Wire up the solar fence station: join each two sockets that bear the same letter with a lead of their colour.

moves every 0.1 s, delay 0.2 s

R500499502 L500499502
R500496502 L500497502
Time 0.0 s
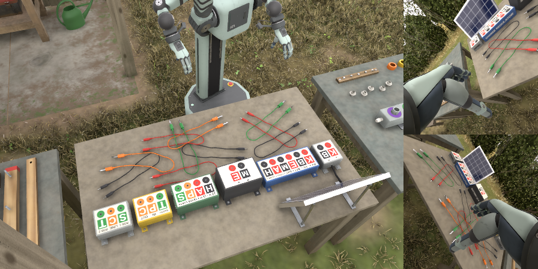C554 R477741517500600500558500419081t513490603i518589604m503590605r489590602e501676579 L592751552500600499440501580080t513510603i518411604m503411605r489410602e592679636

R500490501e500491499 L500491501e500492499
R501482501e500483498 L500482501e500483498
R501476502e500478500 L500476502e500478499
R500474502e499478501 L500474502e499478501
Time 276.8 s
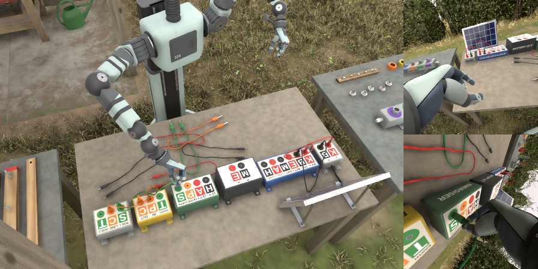C554 R475782387510567426593521531000t512533604i514541605m505537557r492534551e402708452 L586748546459584464434500575014t513480604i513442605m506463562r491466555e547660586

R489523502
R488522502
R490516502m500501498r500501498
R492510502
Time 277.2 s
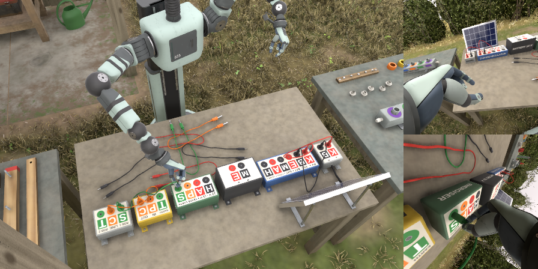C554 R474782387510566426593520531000t511533604i514541605m505537554r492534549e402709452 L586748547459584464434500575014t513480604i513442605m506463562r491466555e547660586

R494504503
R496499503
R496498503r500501499
Re497503500
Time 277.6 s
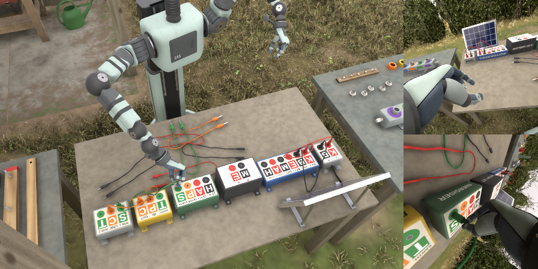C554 R474782387508568427593522531000t512533604i514542605m505538553r492535548e403707453 L586748546459584464434500575014t513480604i513442605m506463562r491466555e547660586

hold
hold
R499499502500500500500
hold
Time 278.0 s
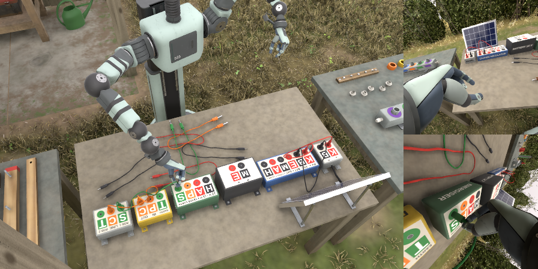C554 R474782387508568428593522531000t513534604i515542605m505538553r492535547e402708453 L585748546459584464434500575014t513480604i513442605m506463562r491466555e547660586

hold
hold
R499499501500500500500
hold
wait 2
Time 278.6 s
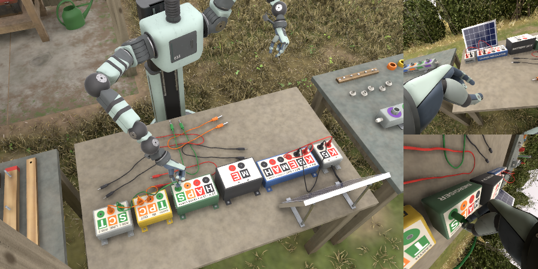C554 R474782387508569428593521531000t513534604i515542605m505538553r492535547e402708453 L585748546460584464434500575014t513480604i513442605m506463562r491466555e547660586

R499499501
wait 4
Rt501513494i502485493m500500501 L504509490499499500500e513507483
Rt500504498i500496498m500499504r500499503 L507519477499497501500e524513466
Rt500491500i499510500m500500505r500498505 L502523465499496502500e522516451
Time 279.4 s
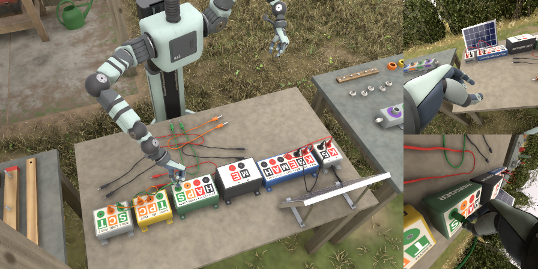C554 R474782387508568428593521531000t513534604i515542605m505538553r492535547e402708452 L586749544460584464434501575014t513480604i513442605m506463562r491466555e549661584

R499498503t499487501i498516500m500499507r500499508 L492520459498496501500e512514450
R496491510t499487501i498517500m500499506 L484518456498496501500e503511458
R493483517500501501500t500492501i499510500m500499503 L481515456498496501500e497508465
R491477521502504501500t500497500i499503500m500500502 L480514457499496501500
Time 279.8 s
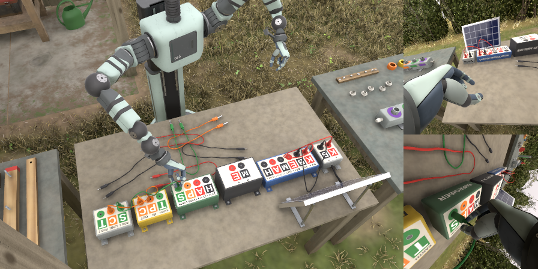C554 R474781388508569428593521531010t512524604i513555605m505536560r492534554e401707453 L584758526460582460430500571014t513480604i513442605m506463562r491466555e555667564

R491477521505507501500 L480513458499496501500
R492480518508511501500i500499500 L479513457498496502500e490507471
R493484515511514501500 L478512456498496502500e488507471
R492486513512515501500 L478511457498496501500e482508467
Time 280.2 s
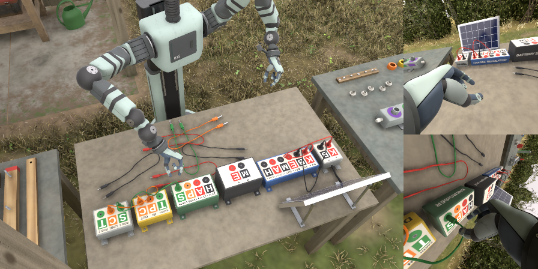C554 R470772397501574432595520523014t512521604i512559605m506536562r492534555e395702457 L575764507460580456426500567014t513480604i513442605m506463562r491466555e551670551

R491486513512515500500 L477511458498496501500
R491487514512515500500 L475511457498497501500
R490487515512514499500 L474510457498497501500
R489488515512514498500 L475509458498496501500e473507478
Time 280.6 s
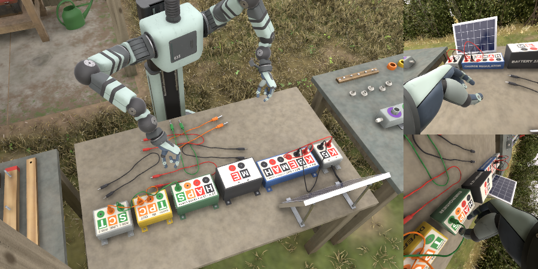C554 R466767402487585448598518505014t512521604i513558605m506536562r492534555e394697459 L565769487461578452422500563014t513480604i513442605m506463562r491466555e541673536

R489488514512515498500 L474509459498496501500e485504489
R489488514512515498500 L474508459498496501500e493504493
R489488515511514497500 L475508459498496501500e498507492
R488490515511514496500 L474508459498496501500e497511489
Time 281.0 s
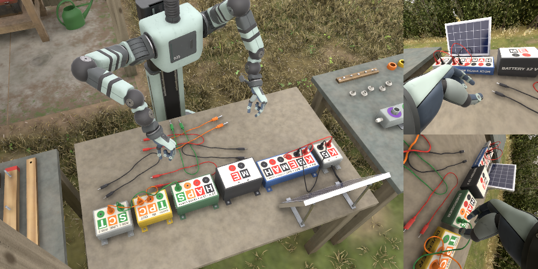C554 R461762409481593468598515486014t512521604i513558605m506536562r492534555e391695462 L553774468462576448419500559014t513480604i513442605m506463562r491466555e534676530

R487490514511515495500 L472507459498496501500e497514486
R487490513511515495500 L471507459499496501500e498518484
R487490514511514495500 L471506460498496501500e504522484
R486491515511514494500 L471505461498496501500e502525483
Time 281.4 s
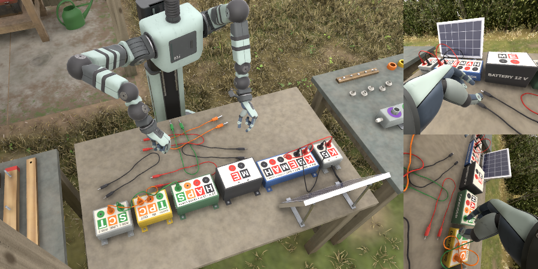C554 R456758415484598488594512467014t512521604i513558605m506536562r492534555e386697465 L541777450463574444416500554014t513480604i513442605m506463562r491466555e533681525

R486491515510514493500 L470503462498496500500e500527483
R485491515510514493500 L467501465498496500500e498528483
R485491515510514492500e482522507 L467498470498496501500e495526485
R485492515509514492500e482528507 L473493484e495516490
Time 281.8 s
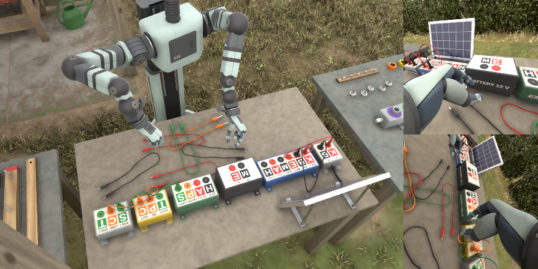C554 R450755422493600506586509450014t512521604i513558605m506536562r492534555e378702468 L528779432466572440413500549014t513480604i513442605m506463562r491466555e533692518

R484493516509515491500 L479490497499498500500e494505496
R484492516508514491500 L488492502
R484492516508514491500
R484493516508514490500
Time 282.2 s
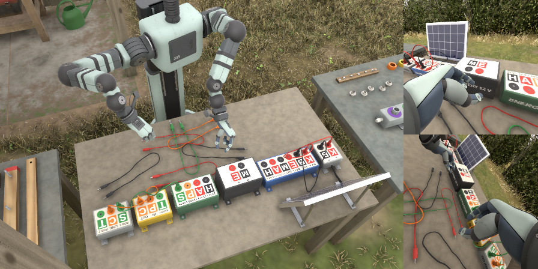C554 R444752428510598519575505434014t512521604i513558605m506536562r492534555e370715472 L518776428467571438411500546014t513480604i513442605m506463562r491466555e531695515

R485494515507513489500e487534513
R484494516506513489500e485525519
R482494517506514489500e484520525
R482493517505514488500e486522526
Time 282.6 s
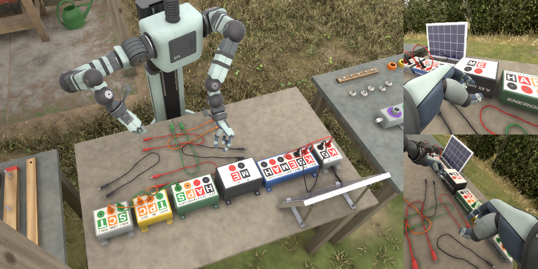C554 R437750435530592526560503420014t512521604i513558605m506536562r492534555e364729479 L518776428467571438411500546014t513480604i513442605m506463562r491466555e531695515

R484494516504512489500e488521527
R491497510503507493500e493511517
R498498504
L501500501
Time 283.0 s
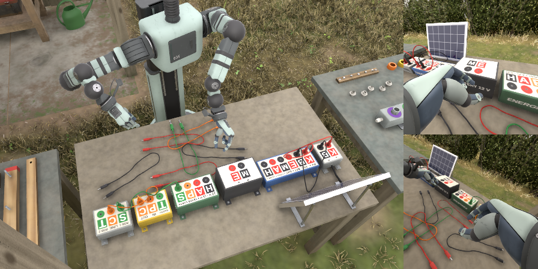C554 R431748441548584525546500411014t512521604i513558605m506536562r492534555e358737490 L518776428467571437411500547014t513480604i513442605m506463562r491466555e531695515

hold
hold
hold
R500499503 L500498502
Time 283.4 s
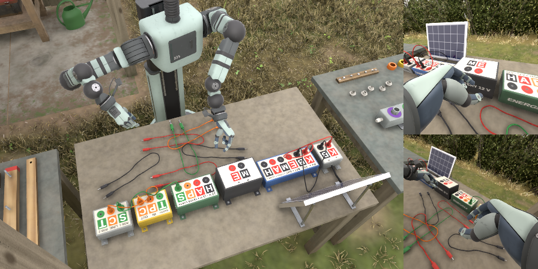C554 R431748440548584525546500411014t512521604i513558605m506536562r492534555e358737490 L518776428467571438411500546014t513480604i513442605m506463562r491466555e531695515

R500499503 L501498502
hold
hold
hold
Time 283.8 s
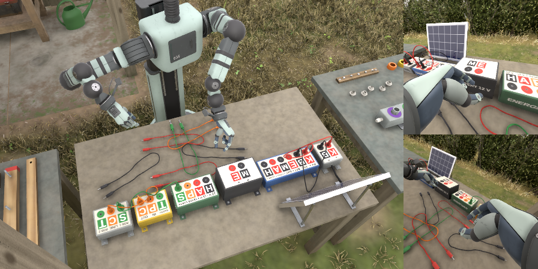C554 R431748441548584525546500411014t512521604i513558605m506536562r492534555e358738490 L518775428467571438411500546014t513480604i513442605m506463562r491466555e531695516

B500498497
B500492487
B500483472
R497500500 B499475458
L496499500 B499468446
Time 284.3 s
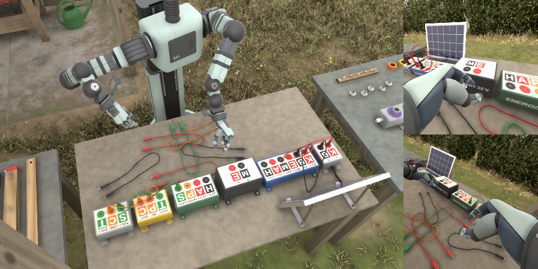C554 R427747441548584524544500410014t512521604i513558605m506536562r492534555e353738492 L514775426465571438413500549014t513480604i513442605m506463562r491466555e526695511

B498462437
B498458430
B497457427
B497457427
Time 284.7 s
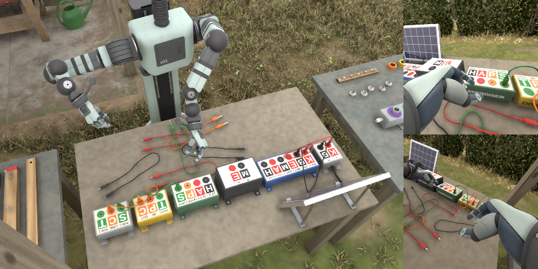C554 R393748440552584516528501404014t512521604i513558605m506536562r492534555e328738505 L476776411456571445422500563014t513480604i513442605m506463562r491466555e501695492

B497459431
B498462436
B499467445
B499474457
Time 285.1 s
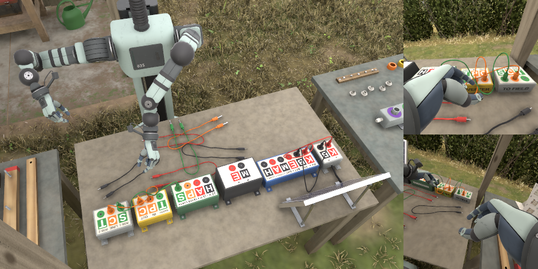C554 R351748449554584504507500400014t512521604i513558605m506536562r492534555e302738525 L426775402445571456437500578014t513480604i513442605m506463562r491466555e470695476

B499482470
B500491484
hold
hold
